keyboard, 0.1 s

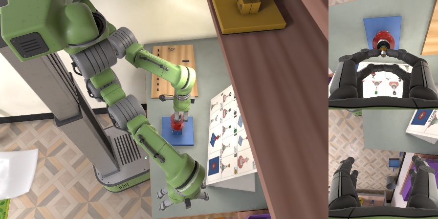R 20 800 165, 0 100 0, 98 0 20, 126, tips 18 -74 147, 18 74 147, -18 74 147, -18 -74 147. L 32 892 531, 0 100 0, 10 0 99, 11, tips 19 13 131, 18 -13 131, -18 -5 128, -18 6 128. Base. Camera 1062, -4 85 53, 100 5 0

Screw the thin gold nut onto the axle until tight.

L> w1 q4 x11 thumb 1 10 5 index 0 -14 8 middle 0 -9 6 ring 0 9 6
